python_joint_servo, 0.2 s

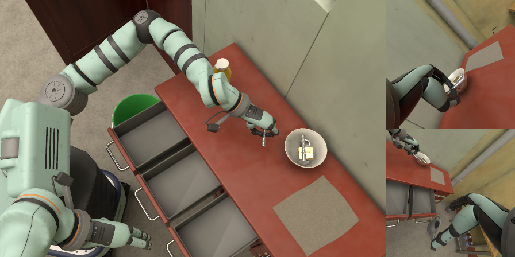R joints 165 70 -78 108 -117 124 -149, 472 -106 363, -1 0 -100, 100 0 -1, 81, tips 13 -10 103, 18 89 104, 3 90 105. L joints 123 79 -78 96 82 -60 68, 743 226 210, 36 -7 -93, -92 11 -36, 0, tips 17 -28 90, 16 -44 92, 6 -38 52. Torso joints 36. Camera 624 -141 1050, -8 38 -92, 98 20 -1
right.servo_j([2.874, 1.221, -1.370, 1.893, -2.041, 2.164, -2.596])
right.gripper.move(0.081)
right.move_thumb(0.013, -0.010, 0.103)
right.move_index(0.018, 0.089, 0.104)
right.move_middle(0.003, 0.090, 0.105)
left.servo_j([2.139, 1.378, -1.368, 1.676, 1.429, -1.056, 1.180])
left.gripper.move(0.000)
left.move_thumb(0.017, -0.028, 0.090)
left.move_index(0.016, -0.044, 0.092)
left.move_middle(0.006, -0.038, 0.052)
torso.move(0.036)

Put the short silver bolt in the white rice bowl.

right.servo_j([2.873, 1.222, -1.369, 1.894, -2.040, 2.163, -2.595])
left.servo_j([2.136, 1.264, -1.374, 1.542, 1.296, -1.112, 1.354])
left.move_thumb(0.017, -0.036, 0.086)
left.move_index(0.017, -0.038, 0.088)
